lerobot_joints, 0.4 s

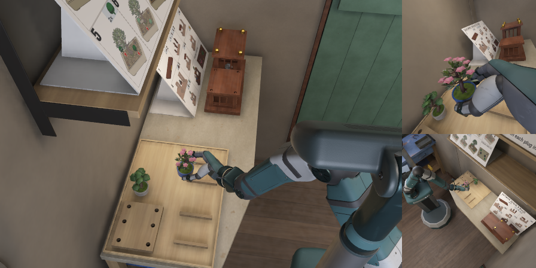R joints -66 35 121 -41 69, 277 579 1019, -25 81 -53, 95 30 0, 48, tips 15 15 124, 21 77 125, 4 78 125. Torso joints 684. Base. Camera -331 298 2010, 59 23 -77, 35 -94 0
{"j1.pos": -66.0, "j2.pos": 34.8, "j3.pos": 120.8, "j4.pos": -40.7, "j5.pos": 69.2, "grip.pos": 50, "thumb_x.pos": 15.4, "thumb_y.pos": 14.9, "thumb_z.pos": 124.3, "index_x.pos": 21.0, "index_y.pos": 77.4, "index_z.pos": 125.4, "middle_x.pos": 4.3, "middle_y.pos": 77.6, "middle_z.pos": 125.2, "t1.pos": 683.7, "forward.pos": 0.0, "left.pos": 0.0, "turn_left.pos": 0.0}

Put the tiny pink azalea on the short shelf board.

{"j1.pos": -66.0, "j2.pos": 34.7, "j3.pos": 120.8, "j4.pos": -40.7, "j5.pos": 69.2, "grip.pos": 35, "thumb_x.pos": 16.7, "thumb_y.pos": 26.6, "thumb_z.pos": 122.7, "index_x.pos": 20.8, "index_y.pos": 70.0, "index_z.pos": 124.5, "middle_x.pos": 4.4, "middle_y.pos": 74.0, "middle_z.pos": 124.7, "t1.pos": 683.7, "forward.pos": 102.9, "left.pos": -0.4, "turn_left.pos": -0.4}
